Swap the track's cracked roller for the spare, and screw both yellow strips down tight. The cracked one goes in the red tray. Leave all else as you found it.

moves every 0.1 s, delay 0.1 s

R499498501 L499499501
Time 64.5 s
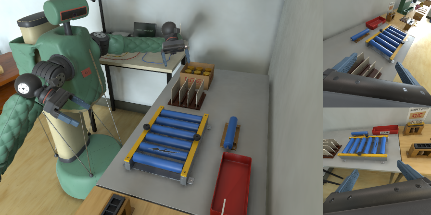C533 R424636445582556491492495400110e307706432 L517632552517556419402505483110e516662706

Le500494502
L499498501e500482508
Le499473513
Le499472513
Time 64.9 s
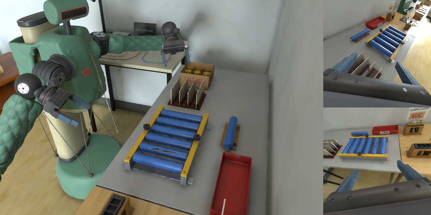C533 R424636445582556491492495400110e307706432 L517632552517556419402505483110e515659708

Le498471513
Le498474512
Le498472510
Re500500498 Le497474509
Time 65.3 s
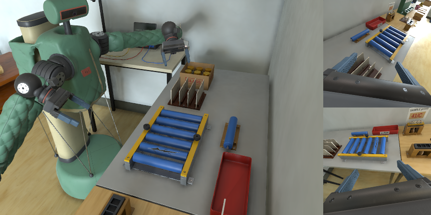C533 R424636445582556491492495400110e307706432 L517632552517555419402505483110e514646714

Le496471509
Le496470509
R499501502 Le496475507
Le496474505
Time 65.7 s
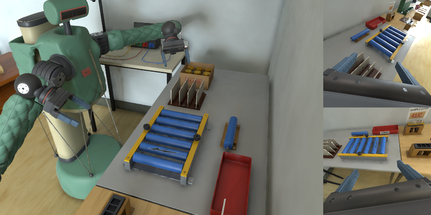C533 R424636445582556491492495400110e307706432 L517633552517555419402505483110e512635718

Le496474504
Le495474505
Le495474503
Le497483502
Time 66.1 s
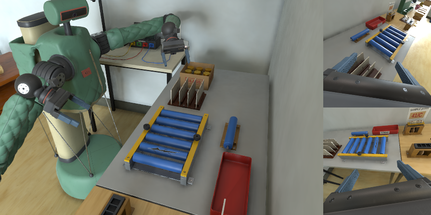C533 R424636445582556491492495400110e307706432 L517632552517555419402505483110e510623721

hold
hold
hold
hold
hold
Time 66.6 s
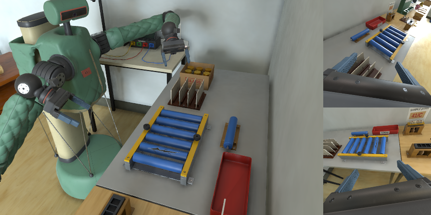C533 R424636445582556491492495400110e307706432 L517632552517556419402505483110e509619721

B503498500
B511494500
B522488500
B531482500
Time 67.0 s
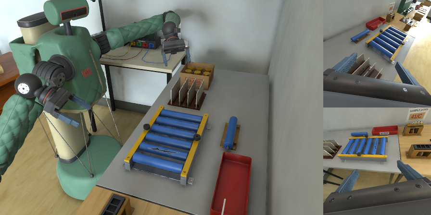C533 R426635443582556491492495400110e309706430 L519632550517555419402505483110e510619720

B538477500
B541475500
B541476500
B538478500
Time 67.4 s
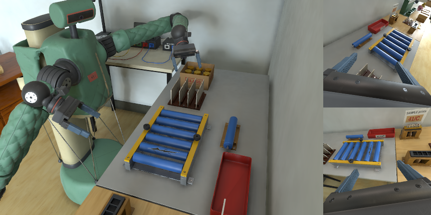C533 R438636429582556491492495400110e320706418 L531633535517556419402505483110e521619707

B532482500
B522487500
B512493500
hold
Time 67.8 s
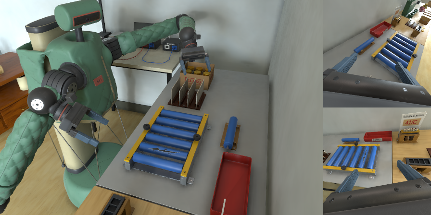C533 R447636419582556491492495400110e330706406 L540633525517556419402505483110e531619696

hold
hold
hold
hold
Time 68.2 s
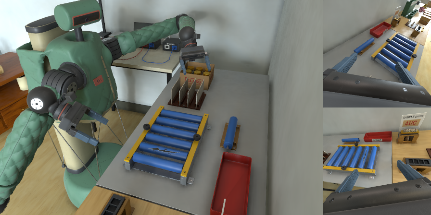C533 R447636419582556491492495400110e330706405 L540632526517555419402505483110e532619695

L500499501
hold
hold
hold
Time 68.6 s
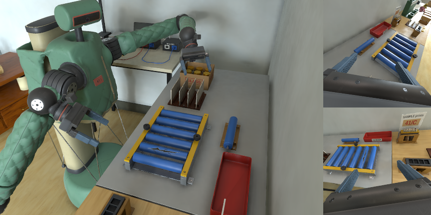C533 R447636419582556491492495400110e330706406 L540632526517556419402505483110e532619695

hold
R512499505505504502460 L488500494505507491460
R525500510512508504460 L476500487510514482460
R536500513518513507460 L467500481514521475460
R541501515521516508460 L465501480516525472460e511472459
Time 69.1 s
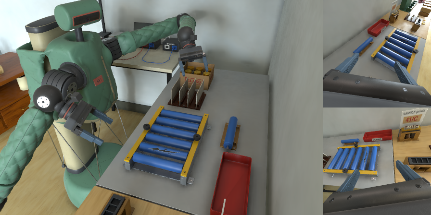C533 R452636421580560491487502401093e331699401 L536633523516560421402518493091e534616691

R541500516521518509475e513418465 L467500481516527472476e508470458
R536500514520518508500 L472500485514525476500
R532499513518518508500 L476500488513523480500
R531498513517518507500 L477500489512522481500
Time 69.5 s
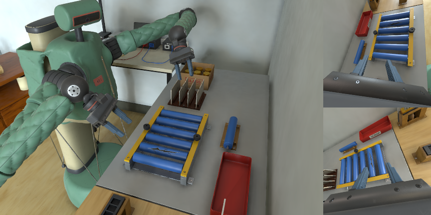C533 R468637427569572492462526411047e336669388 L523634514514571431419548533046e537604676

R529499512516518507500 L478500490511522483500
R529499512516519507500 L479500490511522484500e503484468
R528499512515519508500e523409500 L480499490511522485500e502484468
R529499512514520508500 L480499490511523485500e502486468
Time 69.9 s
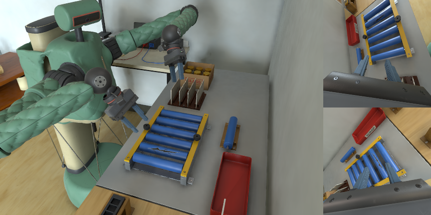C533 R481638432558581493437538432047e341631384 L515634509512580441448556565046e539597663

R530500513514521509500 L480501490511525486500e501488467
R531499513514522509500 L480500490511526486500
R533499514514525510500 L477500489512529486500
R535499514513527510500 L476501487513531486500
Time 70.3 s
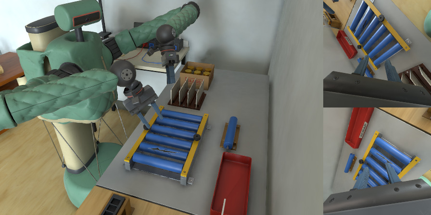C533 R493639437544590494416539462047e355597387 L507635503510587451486550585046e540590651

R539499515513530511500e565439521 L474503485513535486500
R542501516512532513500e572446524 L473505483514539486500
R544504518511534513500e577453527 L472508482515542487500
R545511518509534513500e580462530 L472511479515544488500
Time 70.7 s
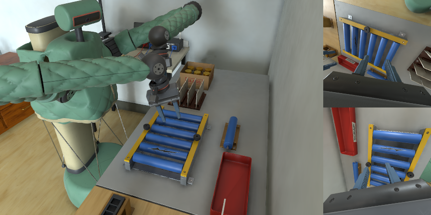C533 R509639443525597496404525507047e379571397 L497637497507594465537530588046e540587633

R544519517507533513500e581473529 L472515476515547490500
R538528515505529512500e574486525 L474521474516549493500
R530533512503523509500e562503514 L476524472515549495500
R519530508502514505500e544520500 L478529471513545497500
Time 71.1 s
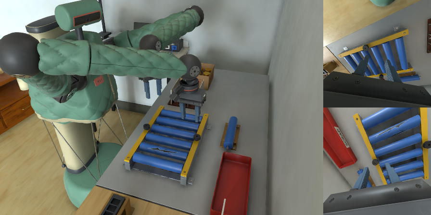C533 R526647450505600499414505551047e408558410 L487643486503599485587505550046e539589608

R511523505e528522493 L481530472511538499500
R504510503e515513496 L487525478506523500500
Re511507499 L491516485
L496508494
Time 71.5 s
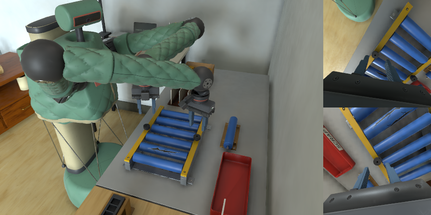C533 R532658452500600501421499562047e419563411 L480655474500600500600500500046e537597587

R500497502
L500499500500500500500
hold
hold
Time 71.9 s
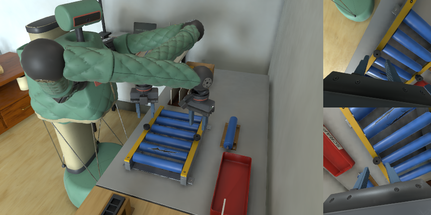C533 R533658453500600500421500562047e419563411 L479658472500600500600500498046e536599584

hold
hold
hold
R499498502 L499498502
R499497503 L499497502
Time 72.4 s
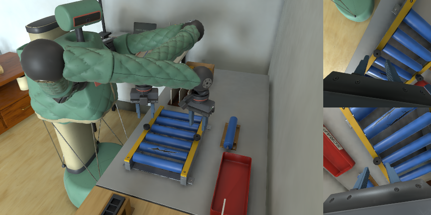C533 R532658453500600500421500561047e419563411 L479658472500600500600500498046e536599584

L499497502
R499497502
hold
hold
R500510501 L500510501
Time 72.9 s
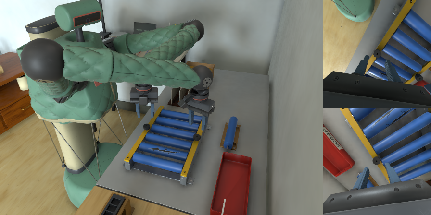C533 R532657453500600500421500561047e419563411 L479657472500600500600500498046e536599584

R500521501499500501500 L500522501500501500500
R500529500e517514497 L500529501
R500527500e515515495 L500526501500501500500
R499521500e512513496 L499521501
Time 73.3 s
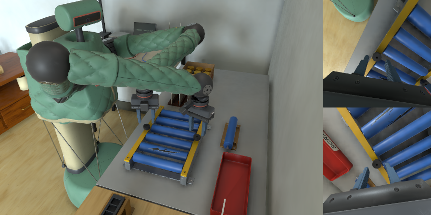C533 R533666453499600500421499561047e422565411 L480666472500600500600500497046e537603584

R499513501e511509498 L498514501
R499506502e509507499 L498506501
Re508506499 L499501501
hold
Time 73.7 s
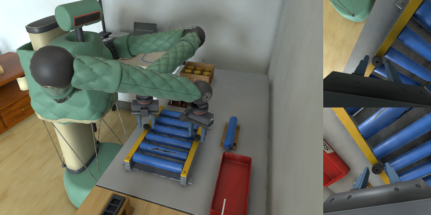C533 R532672452499600500421500562047e424567410 L479672472500600500600500497046e538607583

R500498501500501500467 L500498501500500500468
hold
hold
R499498502
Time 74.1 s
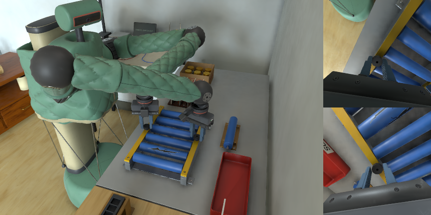C533 R533672453499600500422499562028e424568410 L479672472500600500600500497027e538607583

hold
hold
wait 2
R499497501500476499500 L500498501499477500500
R499497501500453499500e502522487 L500497501500454499500e496487500
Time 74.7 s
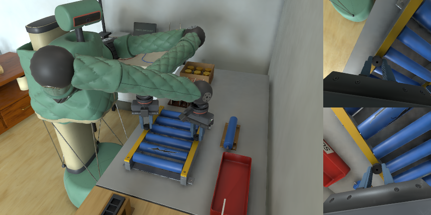C533 R533672453499600500415500553027e424568409 L479672472500600500600500508027e538606583

R499496501500442499500 L500497501500441499500
R499495501500442499500e503525486 L500496501500440499500e494481499
R500495502500441500500e503525487 L500496502500440499500e494481499
R500495502500441500500e503524488 L500496502500440499500e492480499
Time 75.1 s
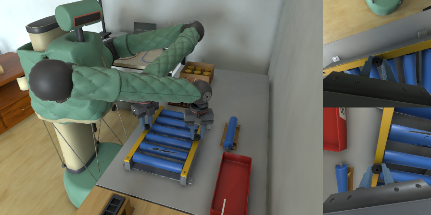C533 R533672452500600499401500483027e423575405 L479672472500600500569500572027e536600583

R500495502500442500500e503522490 L500496502500440499500e492480498
R499495502500440499500e503521490 L500496502500439499500e491479497
R499495502500442499500e503519492 L500496501500441500500e490479497
R499495501500441500500e504519493 L499496501500440500500e488478497
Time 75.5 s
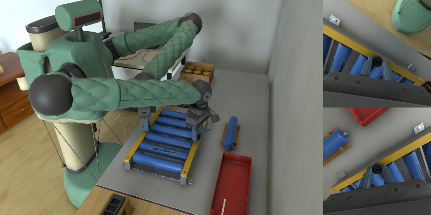C533 R533672453501600499446500416027e422582400 L479672472500600500492500600027e533590583

R499495502500440500500e504519493 L500496501500439499500e487477496
R499495502500440500500e505517494 L500496501501439499500e486476495
R499495502500440500500e505516494 L500496502501439500500e484475495
R499495501500441500500e505516495 L500496501500440500500e483475495
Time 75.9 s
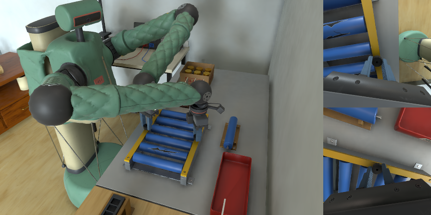C533 R533672453501600500526500404027e422588397 L479672472500600500420500560027e527579583

R499495501500441500500e505516496 L500496501500440500500e481475494
R499495501500442500500e505515496 L500496501501441500500e479475493
R499495501500442500500e506514497 L500496501501441500500
R499495501500441500500e506514497 L500496501501440500500
